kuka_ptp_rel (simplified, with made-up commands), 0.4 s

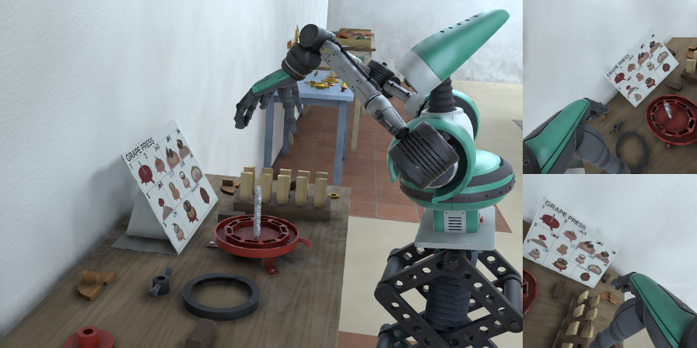R joints 118 35 -75 102 -104 97 -116, 515 -67 346, 0 0 -100, 100 0 0, 96, tips 15 -12 123, 21 106 124, 4 106 125, -13 107 122, -28 104 102. L joints 30 105 21 115 104 -87 29, 402 351 394, 0 0 -100, -100 0 0, 96, tips 15 12 123, 21 -106 124, 4 -106 125, -13 -107 122, -28 -104 102. Torso joints 212. Base. Camera -22 1525 697, 33 -89 -32, -93 -36 4

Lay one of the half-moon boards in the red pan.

R: PTP_REL {A1 -0.03, A2 0.39, A3 0.12, A4 0.29, A5 0.10, A6 -0.02, A7 -0.06}
L: PTP_REL {A1 -0.17, A2 0.46, A3 0.26, A4 0.10, A5 0.33, A6 0.14, A7 0.21}
SET_base({forward 18.4, left 85.5, turn_left -2.97})
